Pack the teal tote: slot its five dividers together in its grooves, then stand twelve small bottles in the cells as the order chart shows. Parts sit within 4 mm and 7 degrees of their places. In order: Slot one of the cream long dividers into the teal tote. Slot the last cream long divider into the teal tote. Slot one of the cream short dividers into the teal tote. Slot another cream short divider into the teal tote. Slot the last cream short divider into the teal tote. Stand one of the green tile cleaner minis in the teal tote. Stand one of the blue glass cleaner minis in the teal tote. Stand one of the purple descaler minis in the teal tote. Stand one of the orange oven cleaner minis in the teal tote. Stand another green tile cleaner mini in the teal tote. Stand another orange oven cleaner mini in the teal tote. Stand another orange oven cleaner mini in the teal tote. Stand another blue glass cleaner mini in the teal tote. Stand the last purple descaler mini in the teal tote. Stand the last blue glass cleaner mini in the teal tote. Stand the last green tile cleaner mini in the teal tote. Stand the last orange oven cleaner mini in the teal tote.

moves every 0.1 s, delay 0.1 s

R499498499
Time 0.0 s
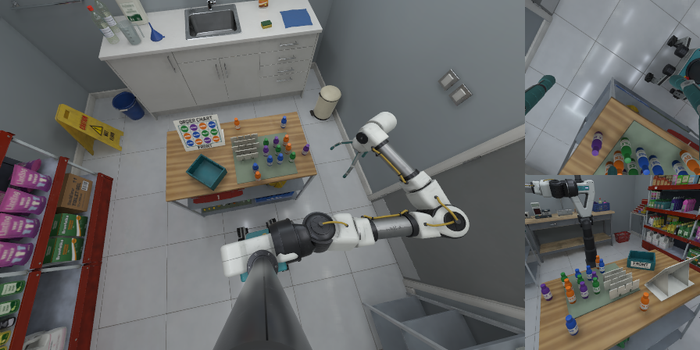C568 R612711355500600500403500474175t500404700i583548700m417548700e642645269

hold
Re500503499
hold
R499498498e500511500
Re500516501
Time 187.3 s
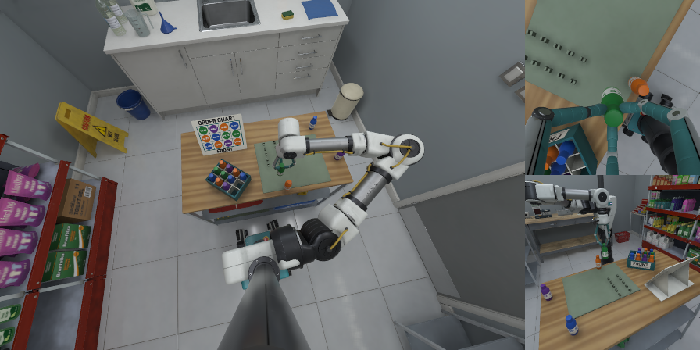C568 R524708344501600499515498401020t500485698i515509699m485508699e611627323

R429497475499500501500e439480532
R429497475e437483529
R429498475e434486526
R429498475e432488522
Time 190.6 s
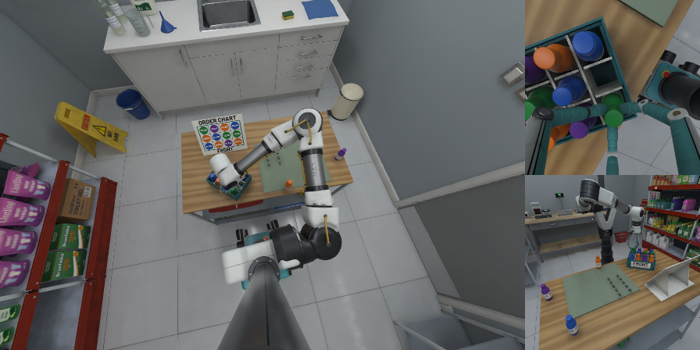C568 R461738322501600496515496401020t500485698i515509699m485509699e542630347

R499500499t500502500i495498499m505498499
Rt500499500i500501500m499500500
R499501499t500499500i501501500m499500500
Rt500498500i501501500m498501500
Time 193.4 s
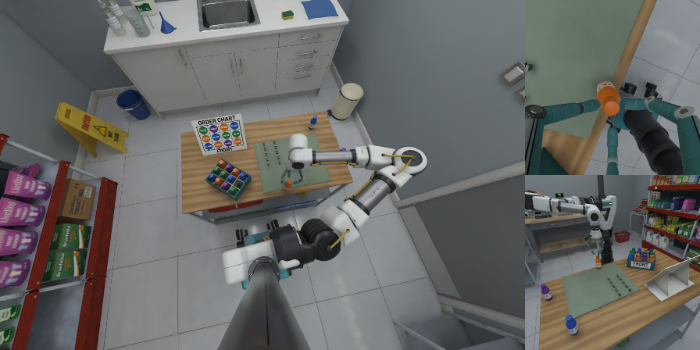C568 R539731333501599483505483402041t500473699i523514700m477514699e622638314

hold
hold
R499509499t500505500i495497500m504497500
R499518500e499504502
R499520500t500505500m504497500e498504503
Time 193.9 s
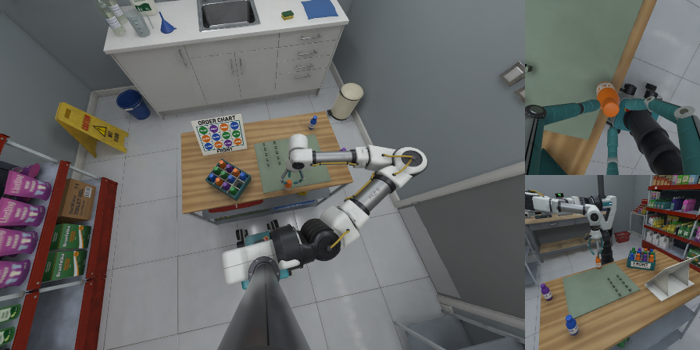C568 R540731333502599484505484401039t500474699i523513700m477513699e622639315

R499516500t500505500i495497500m504498500e500504501
Rt500505500i495497500m504498500e502505499
R499504498t500505500m504498500
Rt500505500i499500500m504498500
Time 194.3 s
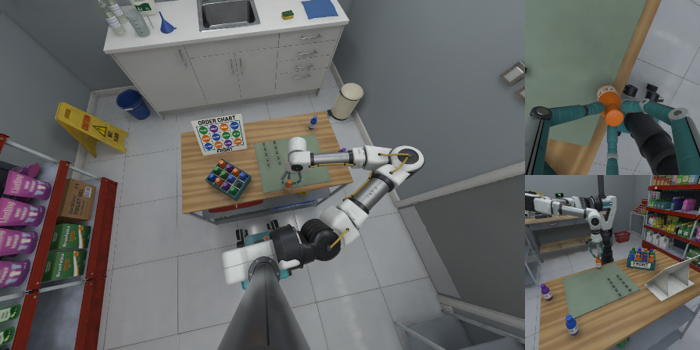C568 R540737333502599483505483402025t500482699i516509700m483510699e621639316

Rt500502499i496498499m503499499
Rt500506497i489494496m509495496
Rt500511496i482489493m515491494
R499499499t500513495i481489492m517490493
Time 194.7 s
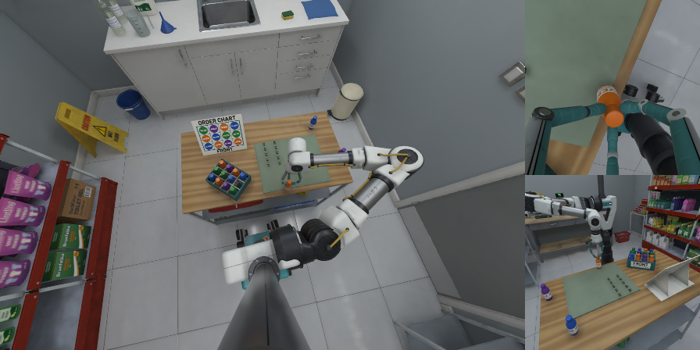C568 R540737333502599484505483401021t500484699i515509700m484509699e621640316

R499496499t500513496
R499488499m517491494
R498478499
R492462499
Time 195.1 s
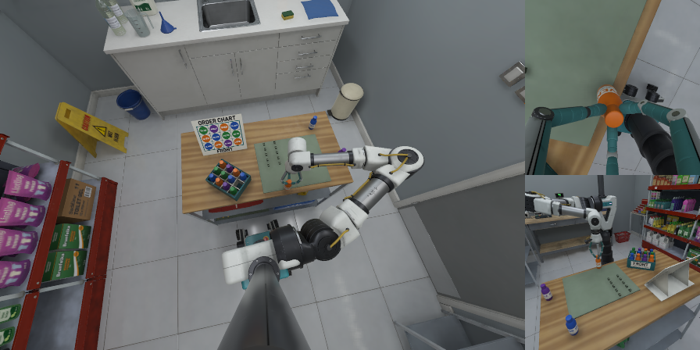C568 R539735333502599484505484401020t500485698i514509699m485509699e621639315

R483450499
R469445499e480469512
R455447499499500499500e467461522
R442456499499501500500e453460530
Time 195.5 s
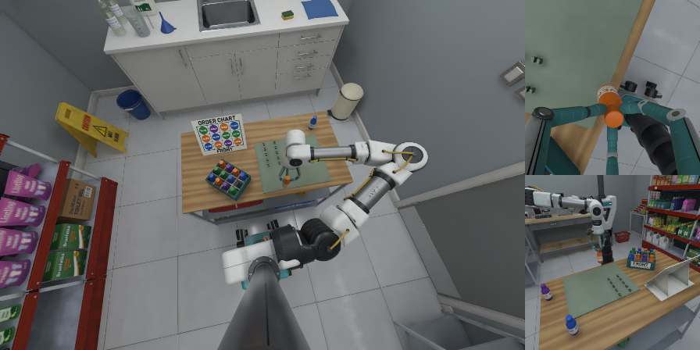C568 R532719333502599484505484401020t500485698i514509699m485509699e616630319

R434464500499501500500e446463533
R429473499499501500500e441468533
R427480499499501500500e437474532
R425486499e434480530
